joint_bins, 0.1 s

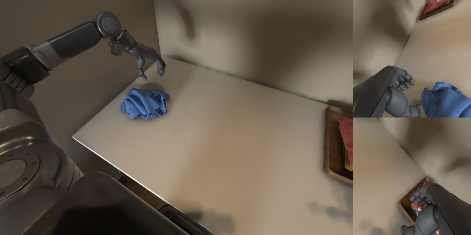R joints 84 84 -75 128 75 -61 28, 414 -304 940, 0 0 -100, 94 34 0, 60, tips 15 9 124, 21 84 126, 4 85 125, -12 85 122, -28 87 109. L joints 85 80 -75 94 108 -63 -34, 472 406 938, 0 0 -100, -72 69 0, 47, tips 15 -17 124, 21 -78 126, 4 -79 125, -12 -79 122, -27 -81 109. Torso joints 241. Base. Head 32 49. Camera 100 41 1321, 49 35 -80, 52 -85 -5

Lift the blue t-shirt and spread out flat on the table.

128 128 128 128 128 128 128 161 128 128 128 128 128 128 128 128 128 128 128 128 128 128 128 127 130 127 135 122 133 140 96 128 123 126 128 131 127 128 129 127 128 129 128 128 130 128 128 128 128 128 128 128
